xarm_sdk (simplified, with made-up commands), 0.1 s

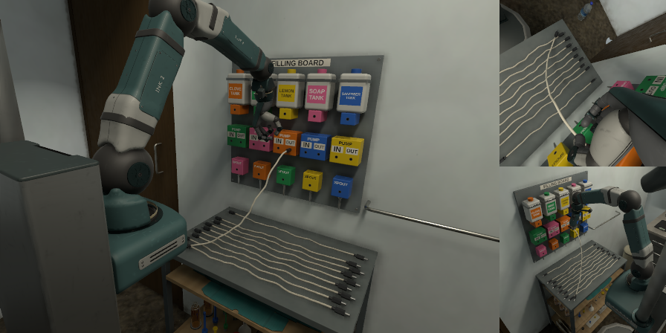R 602 -65 420, 27 -61 -74, 10 79 -61, 6, tips 17 32 106, 18 62 108, 7 43 74. Base. Camera -251 -489 591, 82 50 -28, 53 -85 3
arm.set_servo_cartesian([601.7, -65.0, 419.6, -140.7, 15.8, -174.8])
arm.set_gripper_position(53)
arm.move_thumb(17.3, 31.7, 106.5)
arm.move_index(17.8, 62.0, 108.2)
arm.move_middle(6.6, 43.5, 73.8)
base.move(0.0, 0.0, 0.0)

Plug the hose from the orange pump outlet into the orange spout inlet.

arm.set_servo_cartesian([558.1, -62.5, 445.1, -143.0, 15.8, -183.2])
arm.set_gripper_position(51)
arm.move_thumb(17.2, 32.0, 106.4)
arm.move_index(17.8, 62.3, 107.9)
arm.move_middle(6.6, 43.5, 73.3)
